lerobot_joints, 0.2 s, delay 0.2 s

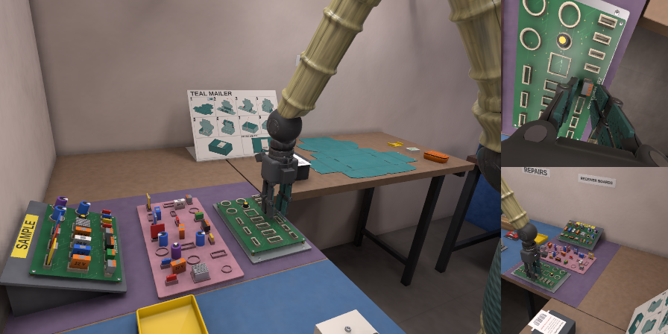R joints 148 -4 -22 128 33 -26 18, 553 -370 41, 1 -1 -100, -91 -42 0, 32. Torso joints 543. Base. Camera 650 370 448, -3 -93 -37, -100 1 6
{"j1.pos": 148.3, "j2.pos": -3.7, "j3.pos": -22.0, "j4.pos": 128.3, "j5.pos": 33.1, "j6.pos": -26.3, "j7.pos": 17.8, "grip.pos": 28, "t1.pos": 542.6, "forward.pos": 0.0, "left.pos": 0.0, "turn_left.pos": 0.0}

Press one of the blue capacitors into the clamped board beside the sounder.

{"j1.pos": 149.8, "j2.pos": -6.7, "j3.pos": -22.0, "j4.pos": 126.1, "j5.pos": 32.9, "j6.pos": -31.4, "j7.pos": 20.5, "grip.pos": 28, "t1.pos": 542.6, "forward.pos": 0.0, "left.pos": 0.0, "turn_left.pos": 0.0}
